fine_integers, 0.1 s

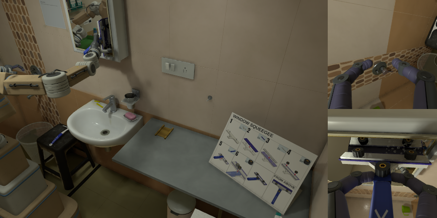R 548 -409 585, 88 48 6, 5 4 -100, 23, tips 0 -20 130, 0 20 131. L 465 253 282, 84 9 -53, -52 -13 -85, 35, tips 0 26 146, 0 -26 147. Base. Camera -526 -1339 1076, 74 36 -57, 44 -90 -1
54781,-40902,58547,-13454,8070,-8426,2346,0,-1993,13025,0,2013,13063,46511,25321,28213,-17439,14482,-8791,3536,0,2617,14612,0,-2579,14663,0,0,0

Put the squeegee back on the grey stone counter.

54919,-45078,58591,-13382,8218,-8589,874,0,-19,11604,0,-1019,11170,46546,25320,28207,-17444,14480,-8781,3503,0,2636,14616,0,-2587,14657,-2,13,2
